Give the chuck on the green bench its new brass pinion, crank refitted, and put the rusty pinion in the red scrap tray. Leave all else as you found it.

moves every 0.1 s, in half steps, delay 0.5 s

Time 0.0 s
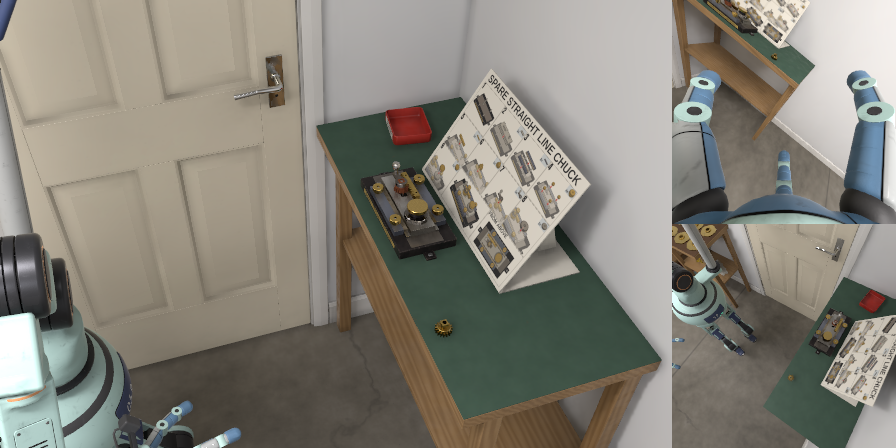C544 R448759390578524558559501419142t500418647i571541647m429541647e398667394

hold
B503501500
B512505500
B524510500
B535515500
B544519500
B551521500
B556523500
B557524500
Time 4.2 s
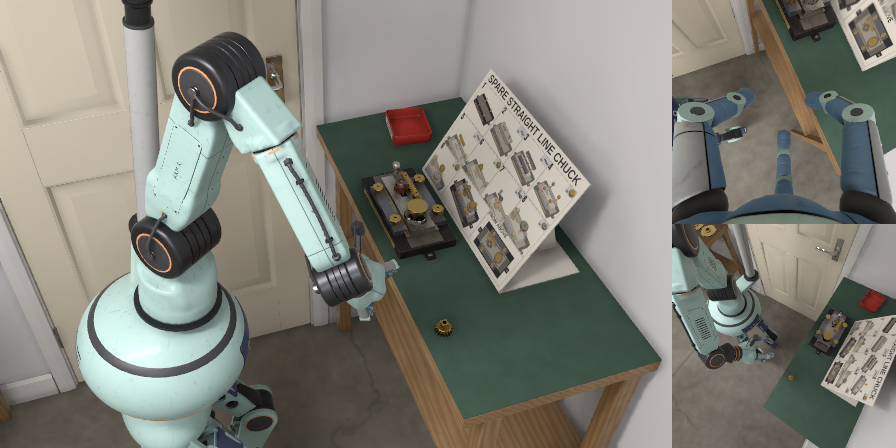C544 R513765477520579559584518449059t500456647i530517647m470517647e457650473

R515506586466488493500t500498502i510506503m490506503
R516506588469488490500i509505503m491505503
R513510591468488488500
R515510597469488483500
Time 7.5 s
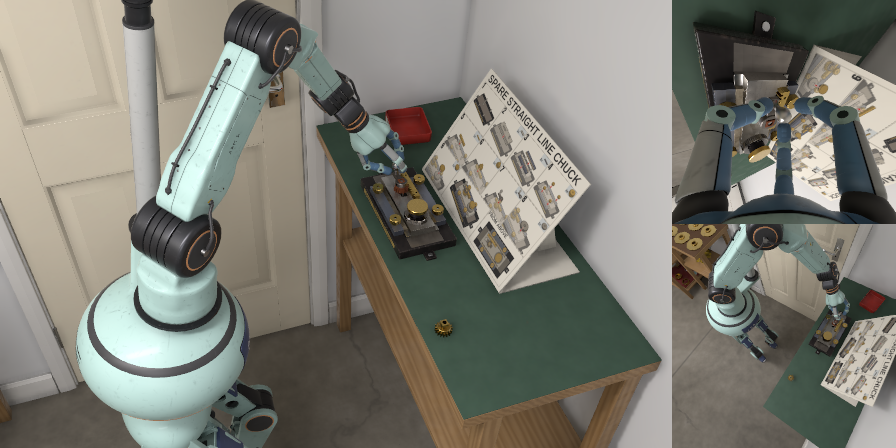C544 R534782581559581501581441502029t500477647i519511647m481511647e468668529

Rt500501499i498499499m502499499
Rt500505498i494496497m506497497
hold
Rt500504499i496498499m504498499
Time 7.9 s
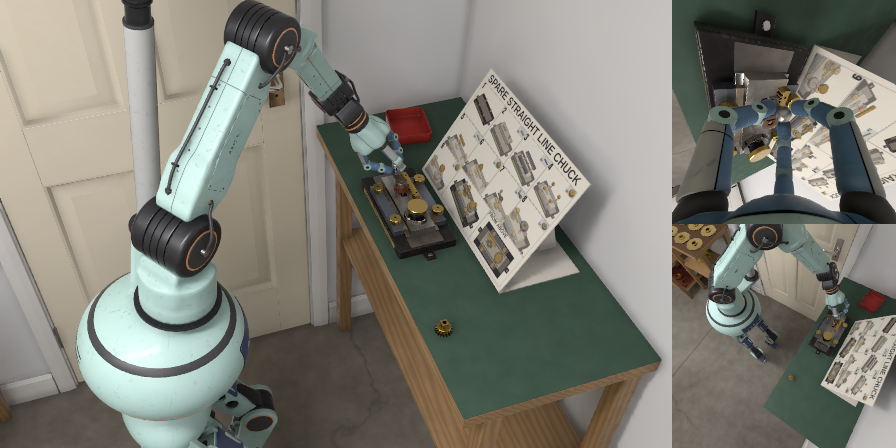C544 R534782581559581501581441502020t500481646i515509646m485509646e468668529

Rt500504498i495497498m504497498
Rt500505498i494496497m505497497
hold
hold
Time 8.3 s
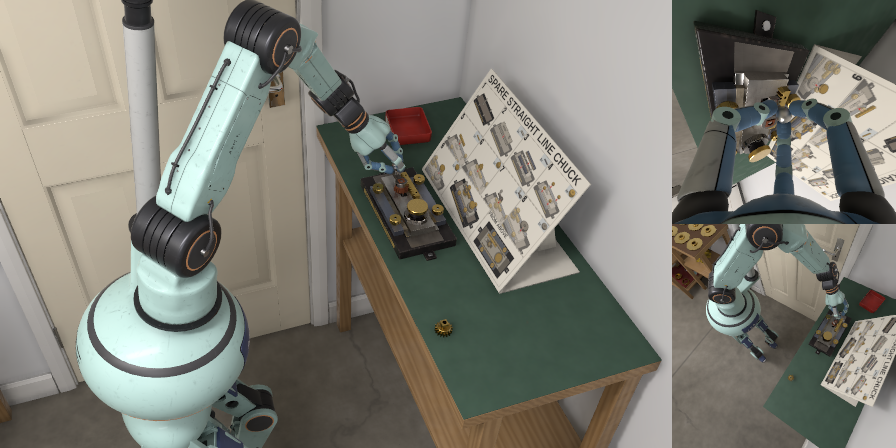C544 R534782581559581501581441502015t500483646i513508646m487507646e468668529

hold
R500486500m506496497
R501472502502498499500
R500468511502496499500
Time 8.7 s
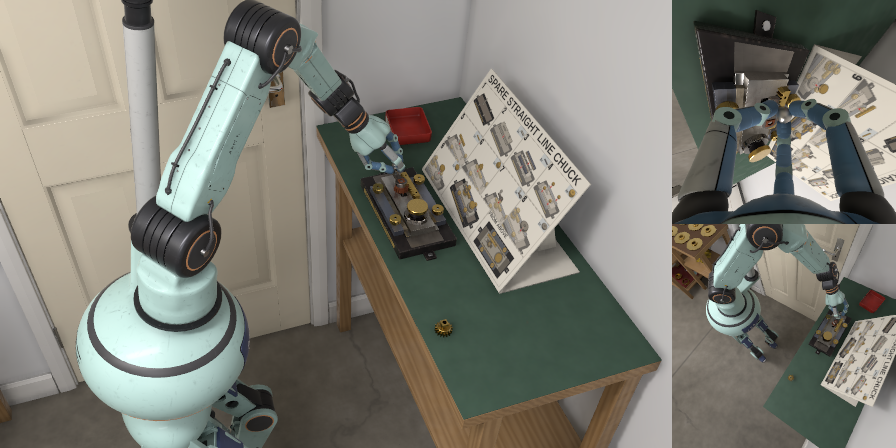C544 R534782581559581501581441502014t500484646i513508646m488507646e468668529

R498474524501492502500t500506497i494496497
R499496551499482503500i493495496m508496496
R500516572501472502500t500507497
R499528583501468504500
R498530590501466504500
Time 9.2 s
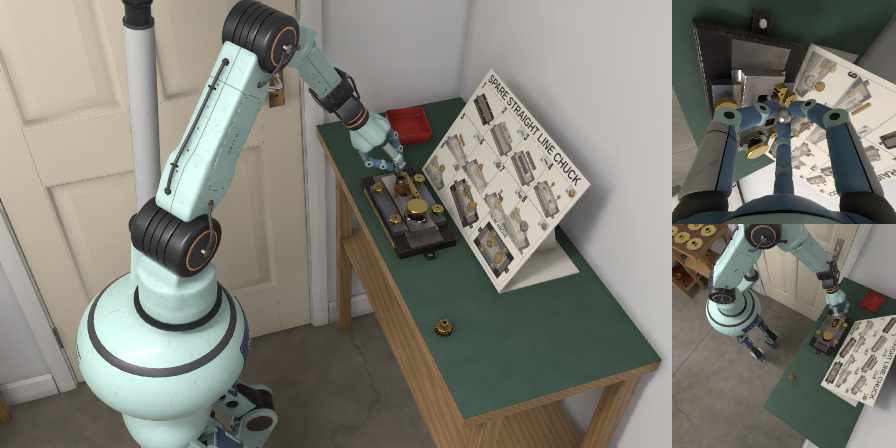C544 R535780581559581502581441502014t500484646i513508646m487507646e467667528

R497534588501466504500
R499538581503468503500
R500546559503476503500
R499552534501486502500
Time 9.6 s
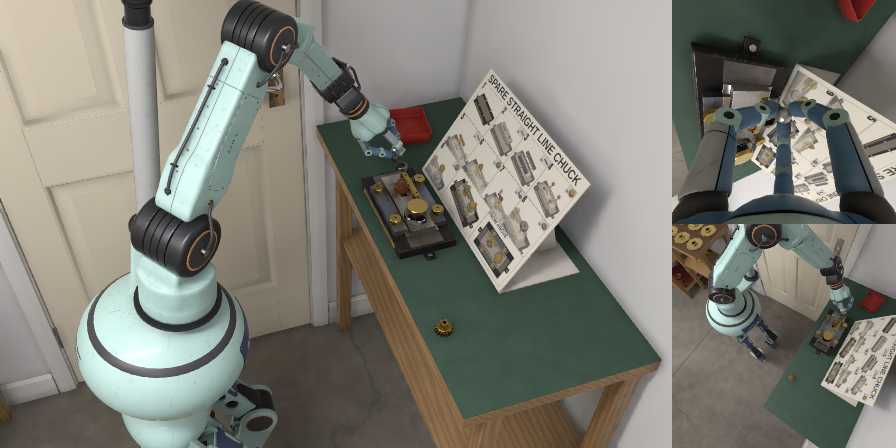C544 R534778591557582510581442513014t500484646i512507646m488507646e467668530

R500550517500492500500
R500542506
R500524500
hold
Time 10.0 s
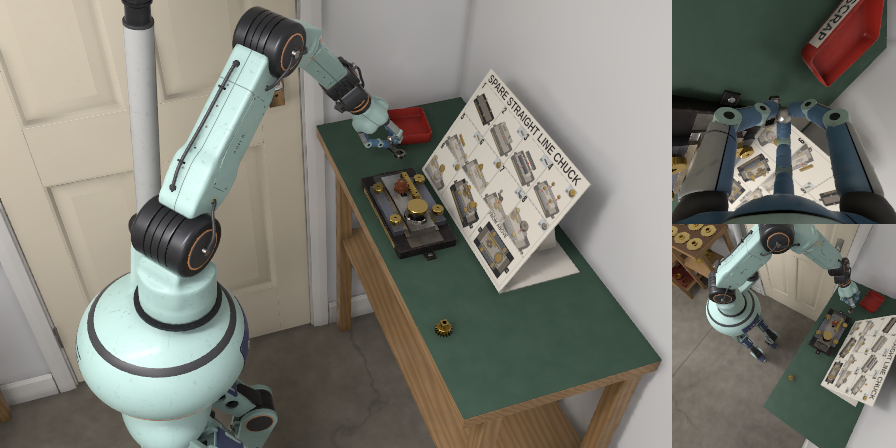C544 R534786611550583524577444532014t500484646i512507646m488507646e471677539

hold
hold
Rt500503499i496497498m504497498
Rt500499500i500499500m500499500
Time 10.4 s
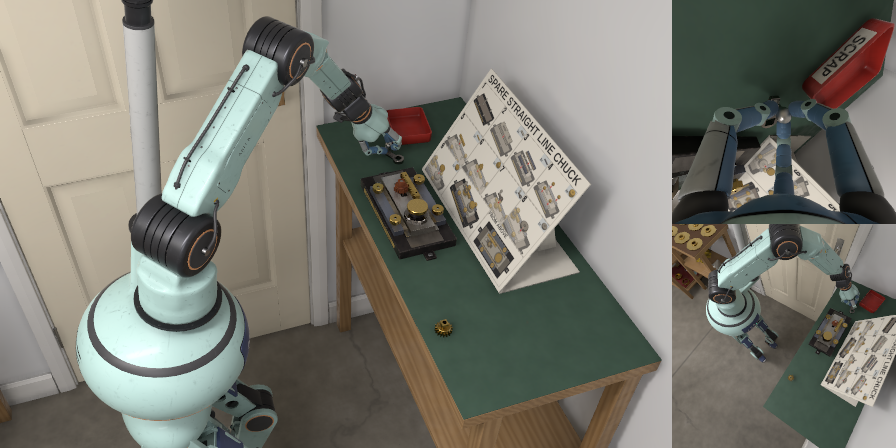C544 R534797616548583527575445537014t500484646i512507646m488507646e473685544

R499500498t500498500i502501500m498501500
R497496499t500496500i504502500m496502500
R494480496t500489500i510505500m490506500
R490462489500498500500t500486500i513507500m487508500
R488452472492490496500
R491454456484482491500
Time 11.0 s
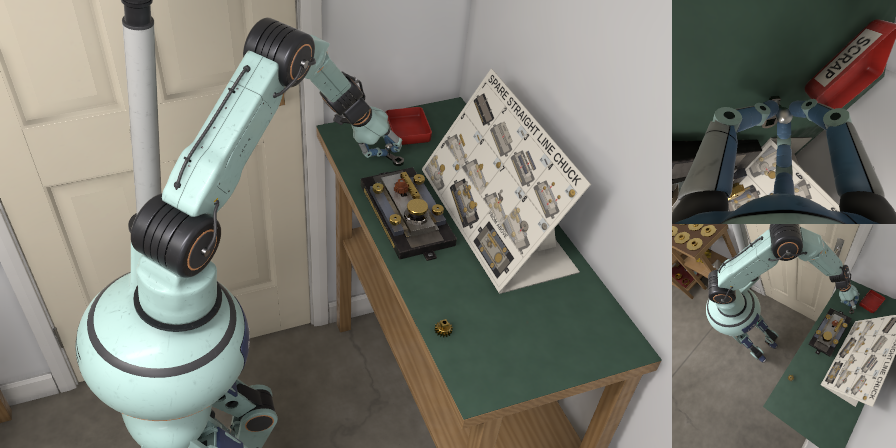C544 R534797616548583527575445537016t500484646i513508646m487508646e474685544

R497468448481478488500m497501501
R500484447478476486500
R502492446478474486500
R504492446478474486500
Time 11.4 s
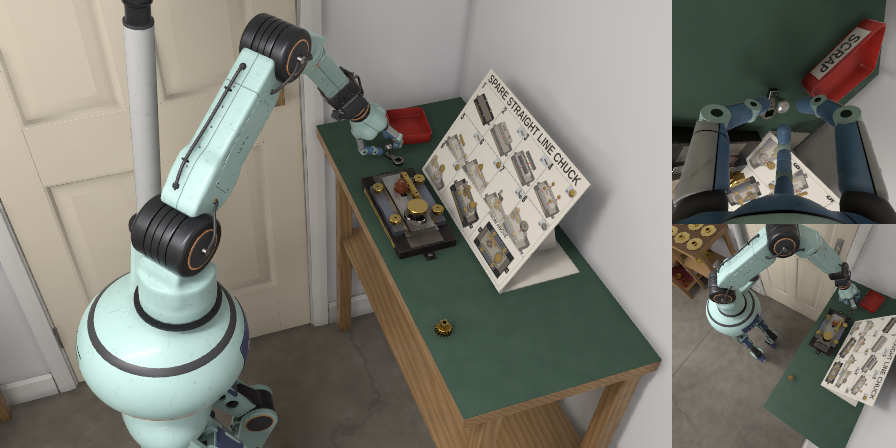C544 R532791614548583528574445539039t500471646i524514646m477514646e472681542

R504490444476474487500
R502490444476474485500
R502492444478476485500
R502492446478476486500
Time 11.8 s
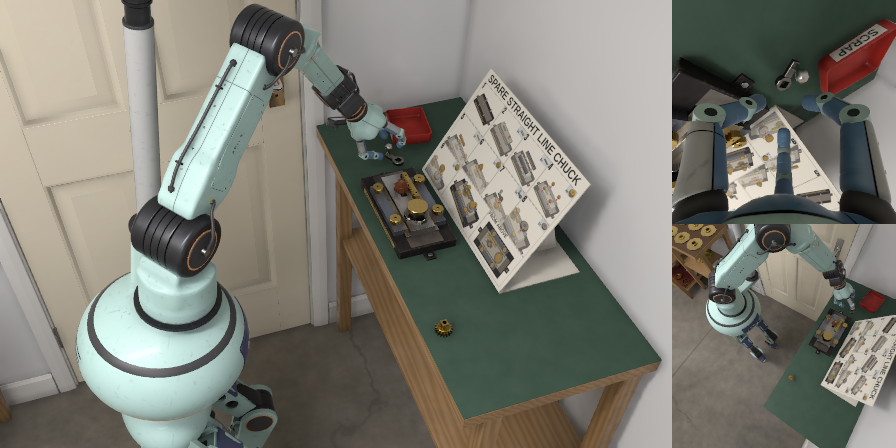C544 R531785603551582524560446559048t500468646i527516646m472516647e469673535

R504492444478474486500
R502492446478476486500
R502492451479478488500
R501494455481480490500
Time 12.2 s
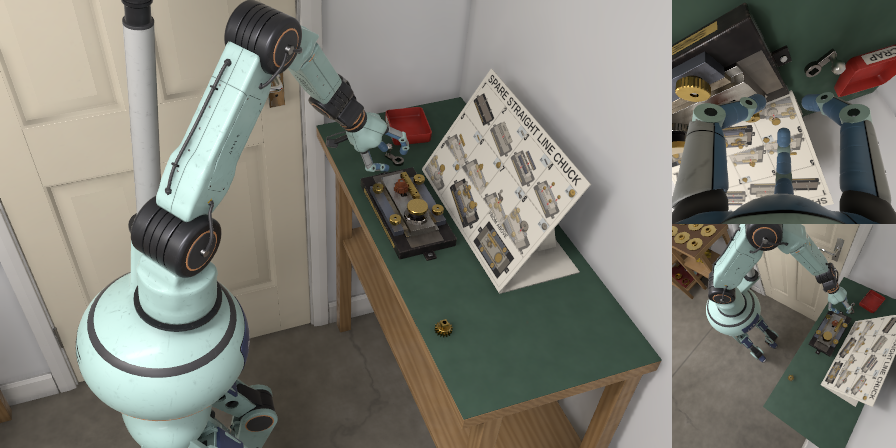C544 R532783590556580521540452578048t500468646i527516646m472516647e468668529

R503494465486484490500
R501496478490490495500
R500500489495496498500
hold
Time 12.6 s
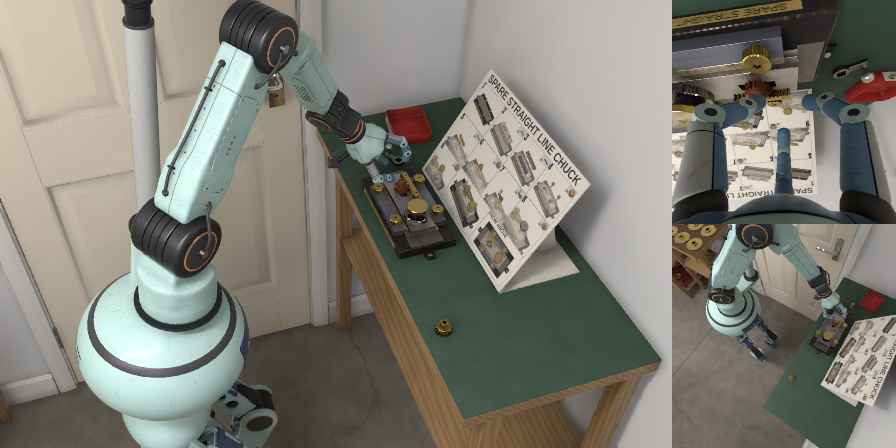C544 R533781578560578519519463591048t500468646i527516646m472516647e467664523

hold
hold
R510510503t500511501i491495501m510495500
R519522506500502500500t500502499i497498499m505497498
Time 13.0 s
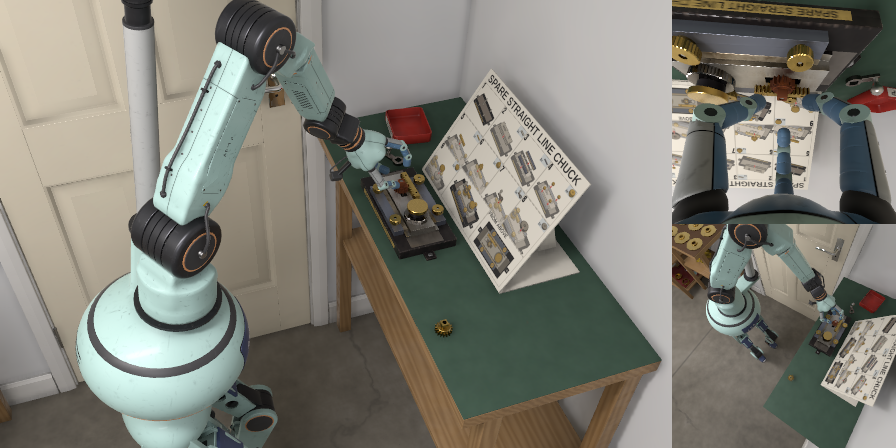C544 R533780571562576518507471595048t500468646i527516646m472516647e466662519

R524526507t500503500i497498500m504498500
R521524505500502500500t500505500i496497500m504498500
R512512504t500504501i497498501m503498501
R504504501t500505500i496498500m504498500
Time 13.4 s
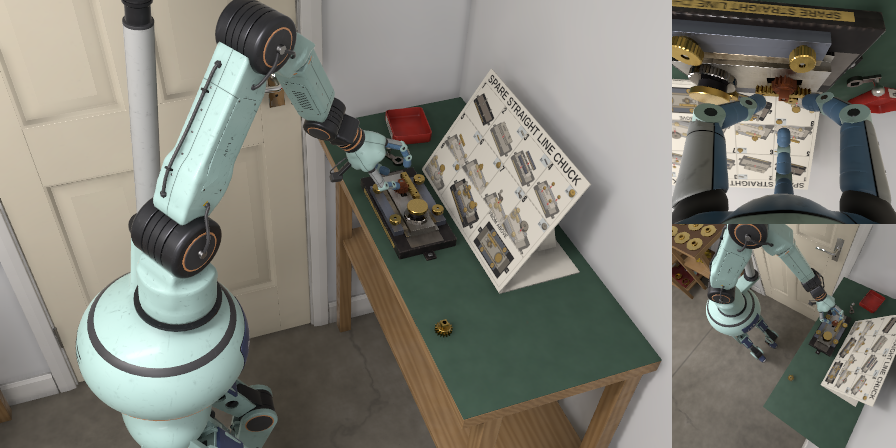C544 R533780571563576518507471595047t500469646i527516646m472516647e466662519

Rt500504499i494497498m505497498
Rt500505498i492496497m507496497
Ri492495496
hold
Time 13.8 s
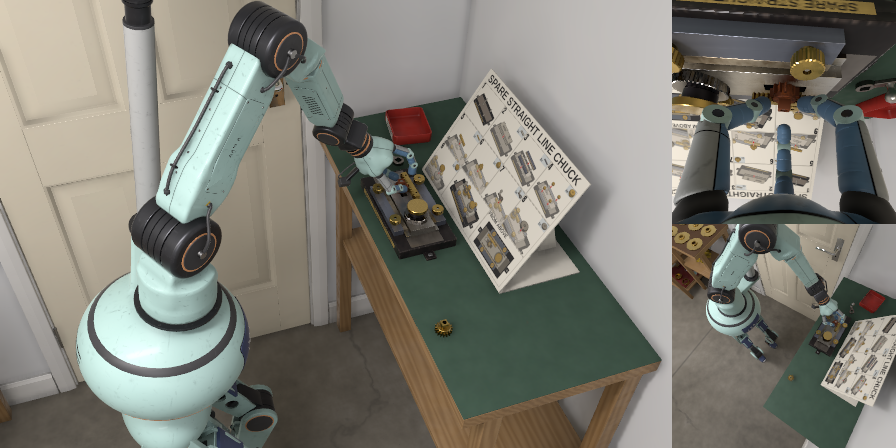C544 R538786572563576517509471595033t500476647i522512647m479512647e470666523

Ri493496497
hold
hold
hold
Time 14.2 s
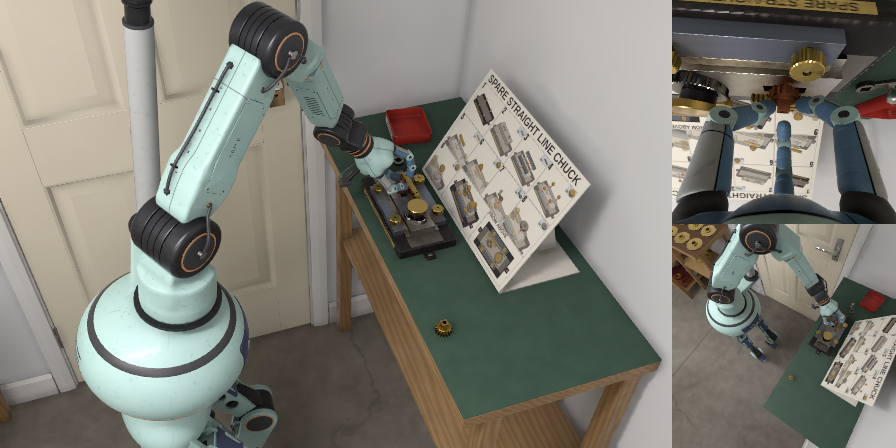C544 R538786573563576517509471595023t500481645i520512647m485508645e471666523

R502498499
R502496499
hold
Rt500502499i493496497m502499499
Rt500503499i495497498m503498499
R500500500t500504499i495497499m504498499
Rt500504499i495497498m504498499
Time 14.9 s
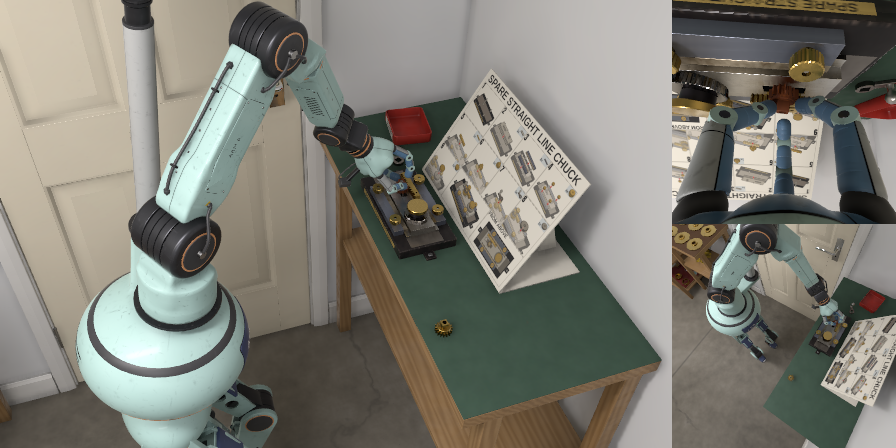C544 R538786573563576517509471595021t500482645i520512646m487507644e471666523

Rt500502499i498498499m501500500
R500498500t500503499i498497499
R500486500m499500501
R500474500t500503500
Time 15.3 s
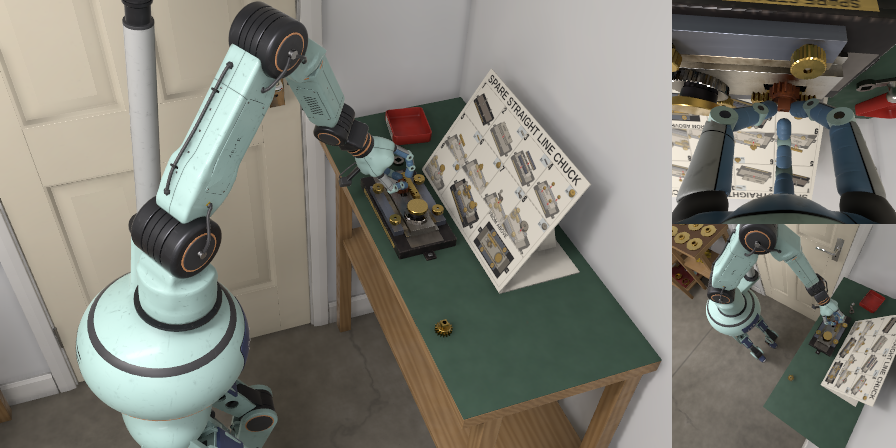C544 R538786573563576517509471595014t500483644i513508644m489507643e471666523

R500468500i497498499
R501468502t500503500i496498499m503498499
R503464514t500504499i495498498m505497498
R506464530t500500502i502501503m498501503
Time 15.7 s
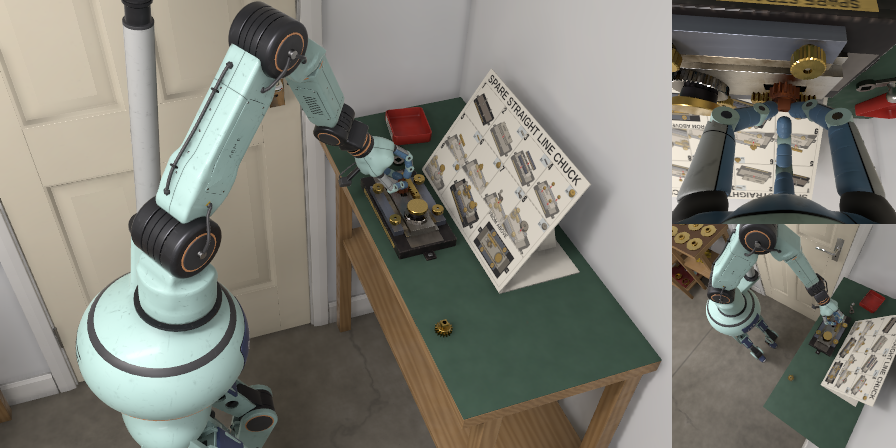C544 R538785573563576517509471595011t500484645i512508644m492505643e471666523

R511480555t500499501i501501502m499501502
R511496549500498500500t500498502i503502503m496502503
R504502522t500503499i497499499m503498499
Rt500499501i501501501m499501501
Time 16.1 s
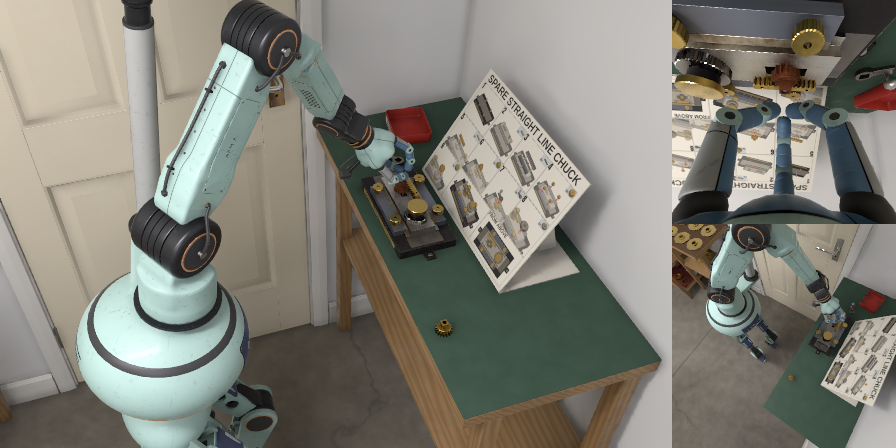C544 R538779573563576517509471595006t500487644i509505643m491505643e468663519

Rt500503499i495497498m505497498
Rt500498501i502501501m497502501
Rt500497501i503502501m496503501
R495506491t500487501i512507502m487508502
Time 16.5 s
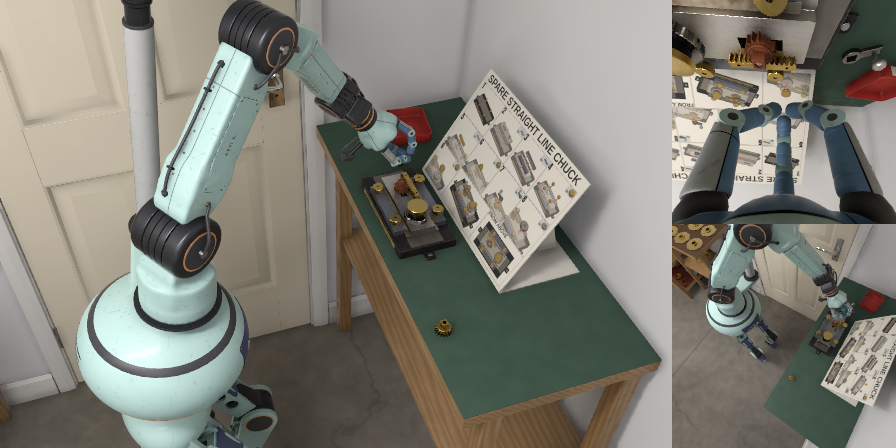C544 R540774582563576517508471595006t500488645i510505645m491505645e467664522

R486514477i511506501
R482518468
R481522464500502500500
R485526469
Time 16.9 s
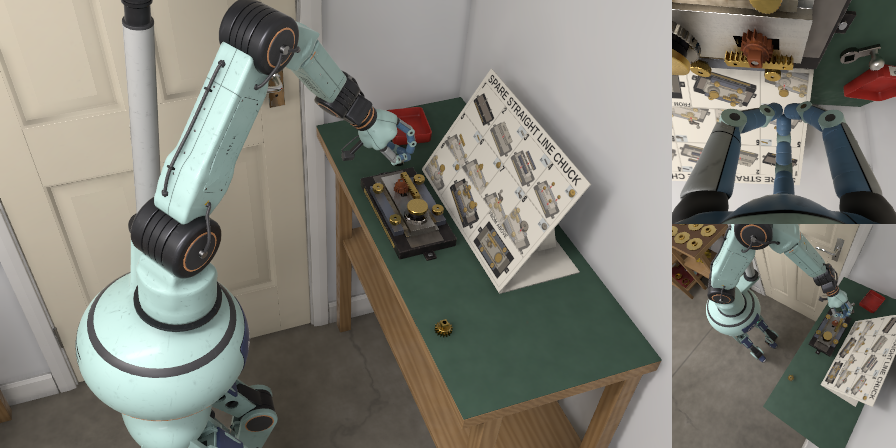C544 R540774582563576518508471595003t500489645i508505645m493504645e467664522

R494530477
R505532485
R515532495
R513520502
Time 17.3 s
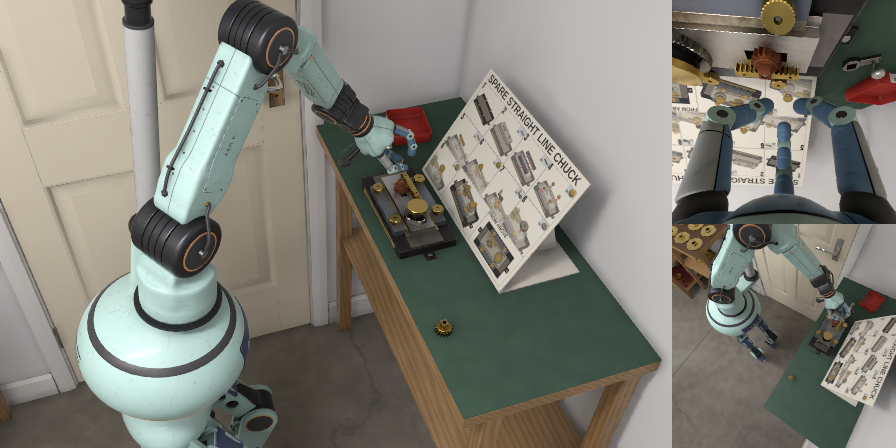C544 R538777578563576518508471595028t500477646i519511646m481511647e467663521

R504508501
hold
hold
Rt500501500m502499499
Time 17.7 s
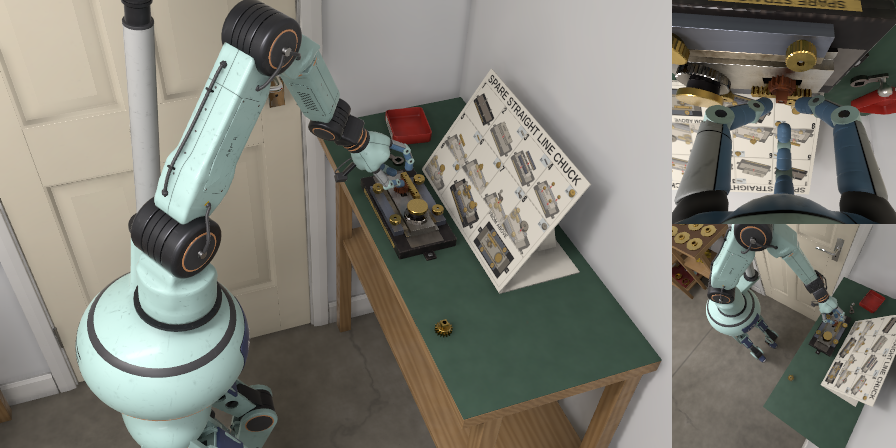C544 R536783573563576517509471595031t500477646i520511646m480512647e469664522

R502498499t500511500i491495500m509494499
R502498499499502498500t500503499i496498499m505497498
Rt500503500i497499500m503498500
Rt500505500m503498501
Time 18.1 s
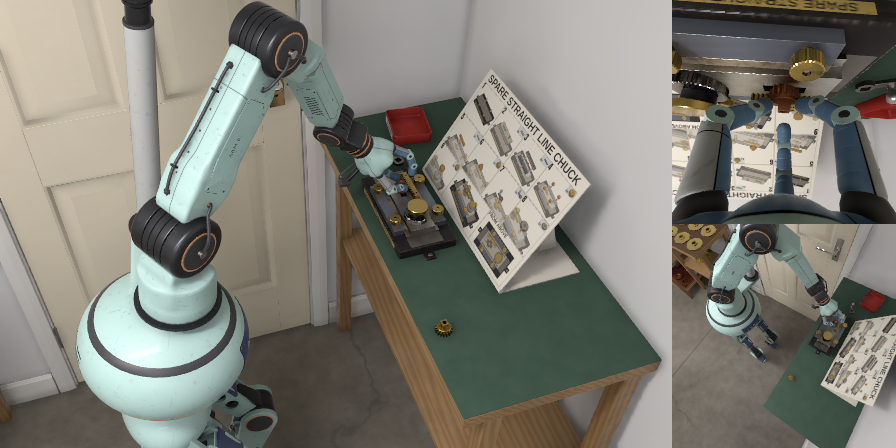C544 R538786573563576517509471595031t500477646i520511646m480512647e471666523

Rt500504500i501500500m502499501
Rt500504500m504498500
Rt500503498i493495497m506497497
Rt500507496i487492494m510494494
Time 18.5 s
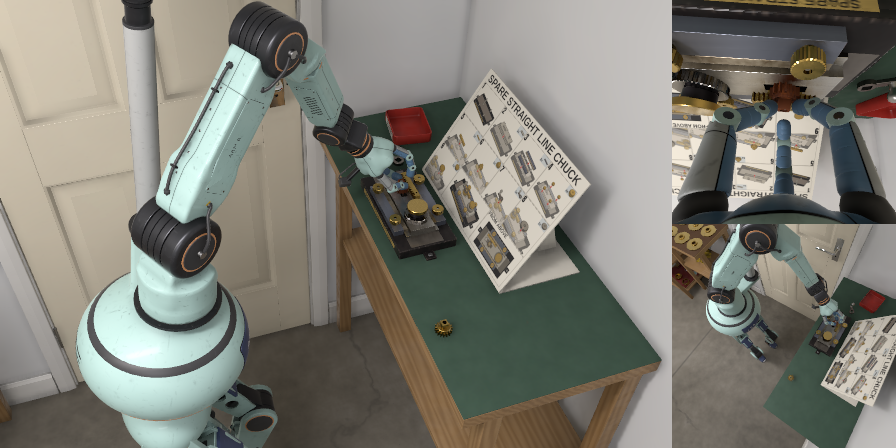C544 R538786572564575517509471595020t500482646i516510647m486508646e471666523

Rt500506496i489493495m507496495
R500498500505500502500t500507497i492493496m505497497
R500496500508500504500t500505498i496495498m499500501
hold
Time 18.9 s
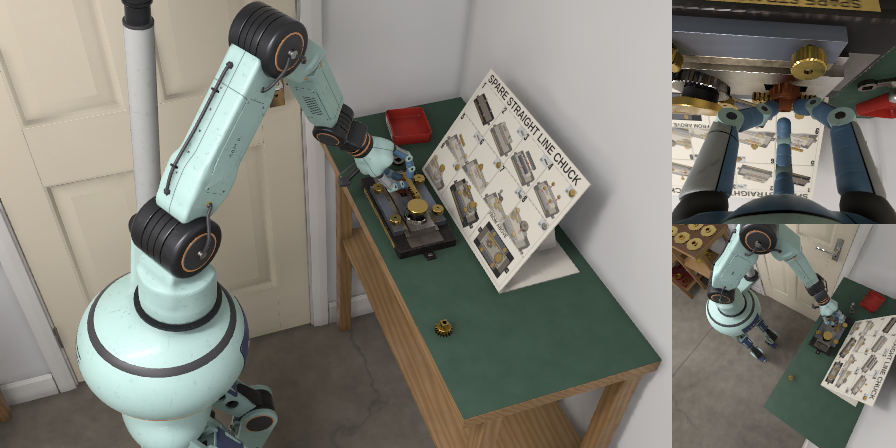C544 R538786572564575516509471595016t500485647i517511647m488507647e471666523

hold
R500500500
hold
R500498500
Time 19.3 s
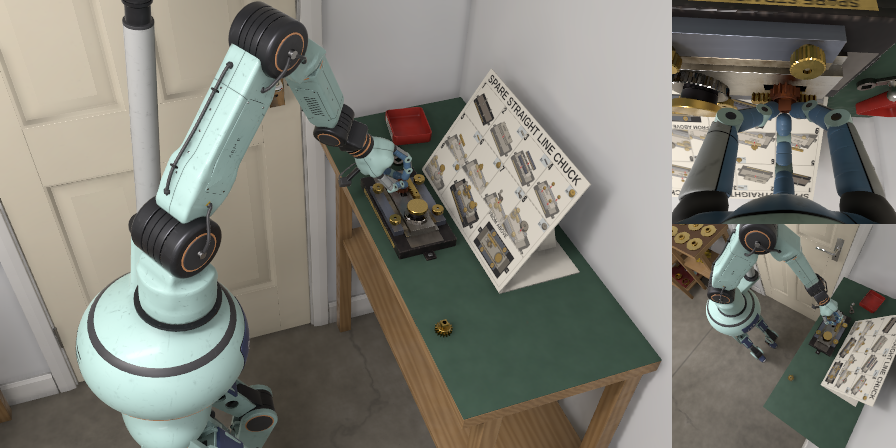C544 R538785572563575518510469595006t500486646i512509645m496502641e471666523

R500486500
R500474500
R498468501
R499466503t500506497i494494496m501500499
R503464514t500507496i493493495m503499498
